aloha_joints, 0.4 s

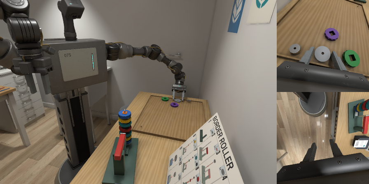R joints 150 40 -118 135 -67 40 -130, 360 -260 1153, 0 0 -100, 74 67 0, 45. L joints 70 83 -107 65 -32 55 -147, 415 629 844, 39 -62 -68, -84 -54 0, 59. Torso joints 726. Camera 992 -359 1377, -66 63 -40, 69 73 1
[1.225, 1.456, -1.861, 1.142, -0.551, 0.965, -2.565, 0.54, 2.612, 0.693, -2.058, 2.364, -1.168, 0.701, -2.262, 0.41, 0.726]

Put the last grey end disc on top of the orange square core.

[1.222, 1.456, -1.860, 1.143, -0.548, 0.964, -2.564, 0.17, 2.612, 0.693, -2.058, 2.365, -1.168, 0.701, -2.262, 0.41, 0.726]
